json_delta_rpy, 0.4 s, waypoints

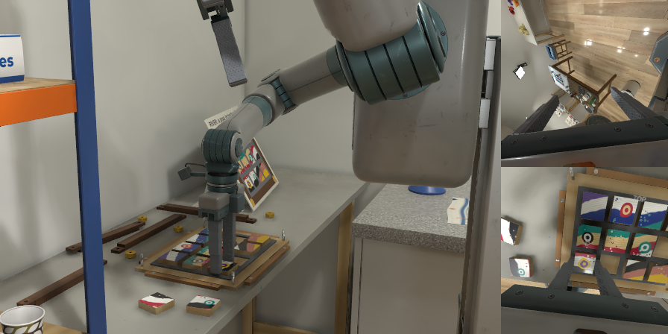R 425 -188 30, 0 0 -100, -15 -99 0, 49. L 273 262 519, -41 65 -64, -1 -70 -71, 128. Base. Camera 35 999 539, 26 -94 -23, -96 -27 1

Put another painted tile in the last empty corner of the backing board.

{"right": {"position": {"x": 0.0, "y": 0.6, "z": 4.6}, "grip": 0.50}, "left": {"position": {"x": -0.3, "y": -0.2, "z": 0.1}}, "base": {"forward": 0.0, "left": -0.1, "turn_left": 0.0}}
